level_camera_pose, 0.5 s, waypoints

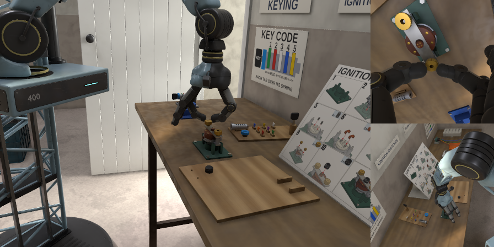R 78 294 879, -1 100 0, -96 -1 27, 14, tips 0 -21 158, 30 95 176, 0 17 161, -30 100 175. Camera 376, 1 33 94, 100 -3 0
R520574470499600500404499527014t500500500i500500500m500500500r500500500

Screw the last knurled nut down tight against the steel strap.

R519574470499600500403499523016t500499500m500501500
